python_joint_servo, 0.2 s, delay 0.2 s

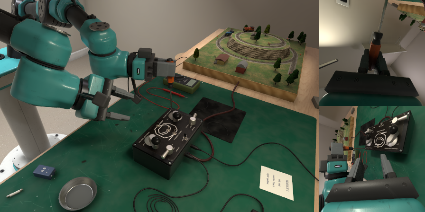R joints -1 63 37 37 47 156, 927 -160 149, 56 66 -50, 25 -71 -66, 44. L joints -21 79 24 67 -50 -75, 965 12 193, 90 43 0, -42 90 -13, 17. Camera 1196 -489 465, -37 71 -60, 87 49 4
right.servo_j([-0.019, 1.106, 0.641, 0.645, 0.824, 2.727])
right.gripper.move(0.044)
left.servo_j([-0.374, 1.379, 0.427, 1.164, -0.873, -1.310])
left.gripper.move(0.017)

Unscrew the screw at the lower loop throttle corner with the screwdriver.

right.servo_j([-0.019, 1.106, 0.642, 0.648, 0.823, 2.724])
left.servo_j([-0.376, 1.375, 0.421, 1.173, -0.874, -1.321])
left.gripper.move(0.000)
